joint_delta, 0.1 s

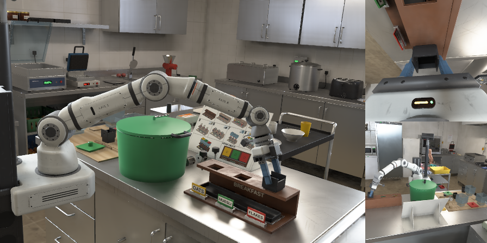R joints 41 58 51 -20 53 51, 619 -564 147, 6 -41 -91, 99 14 0, 58. Torso joints 589. Base. Camera -387 -1312 641, 60 76 -25, 79 -61 5

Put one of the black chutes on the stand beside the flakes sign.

R500504501499495502490 B500500500
